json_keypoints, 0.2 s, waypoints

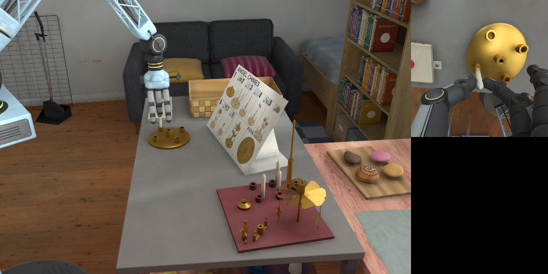R 703 64 107, -3 -7 -100, -48 -87 8, 6, tips 0 -16 175, 30 95 177, 0 14 177, -30 94 176. Camera -62 -1254 798, 53 70 -48, 79 -61 -2
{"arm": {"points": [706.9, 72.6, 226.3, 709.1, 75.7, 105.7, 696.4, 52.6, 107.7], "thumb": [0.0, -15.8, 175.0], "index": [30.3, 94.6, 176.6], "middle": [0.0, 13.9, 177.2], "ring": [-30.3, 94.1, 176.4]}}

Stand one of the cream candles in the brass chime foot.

{"arm": {"points": [707.1, 72.6, 218.1, 707.6, 73.0, 97.7, 698.0, 55.5, 99.3], "thumb": [0.0, -5.9, 171.0], "index": [30.3, 94.5, 176.7], "middle": [0.0, -3.6, 169.7], "ring": [-30.3, 94.5, 176.7]}}
